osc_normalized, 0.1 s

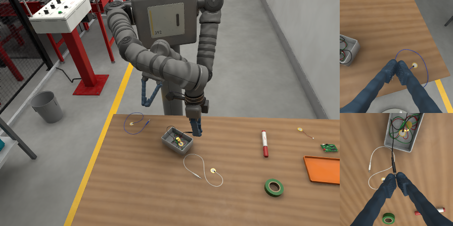R 691 29 146, 7 6 -100, -92 39 -4, 2. L 464 -160 117, 57 -40 -72, -58 -81 0, 0. Camera 1203 -97 806, -69 4 -72, 13 99 -7

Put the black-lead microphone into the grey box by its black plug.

[-0.097, -0.017, -0.053, -0.016, 0.022, -0.021, 1.00, 0.000, 0.000, 0.000, 0.000, 0.000, 0.000, 1.00]
